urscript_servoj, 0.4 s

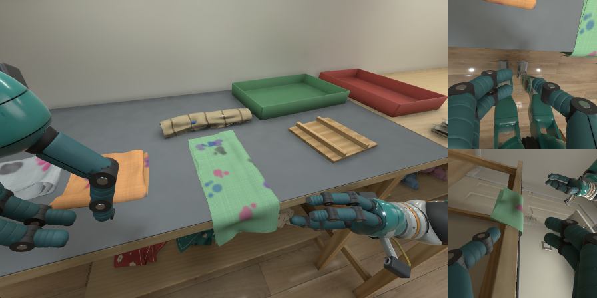R joints 23 59 -69 76 12 67 10, 325 -205 -6, 27 96 7, -30 2 95, 56, tips 0 -37 146, 12 36 146, -12 36 147. L joints 93 57 -95 128 -98 59 3, 328 90 109, 1 -18 -98, 5 -98 18, 24, tips 0 21 145, 12 -20 147, -12 -20 146. Torso joints 485. Base. Head -15 38. Camera 192 -22 274, 76 -20 -62, -26 -97 0
servoj([0.4020, 1.0281, -1.2042, 1.3256, 0.2046, 1.1628, 0.1824]) # right
rq_move(142) # right
set_thumb([0.000, -0.037, 0.146]) # right
set_index([0.012, 0.036, 0.146]) # right
set_middle([-0.012, 0.036, 0.147]) # right
servoj([1.6257, 0.9933, -1.6527, 2.2282, -1.7027, 1.0288, 0.0596]) # left
rq_move(207) # left
set_thumb([0.000, 0.021, 0.145]) # left
set_index([0.012, -0.020, 0.147]) # left
set_middle([-0.012, -0.020, 0.146]) # left
set_torso([0.485])
set_base([0.000, 0.000, 0.0000])
set_head([-0.2631, 0.6631])

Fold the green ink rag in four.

servoj([0.4230, 0.9699, -1.1847, 1.2728, 0.1802, 1.1777, 0.1240]) # right
rq_move(140) # right
set_middle([-0.012, 0.037, 0.147]) # right
rq_move(206) # left
set_base([0.000, 0.000, 0.0001])
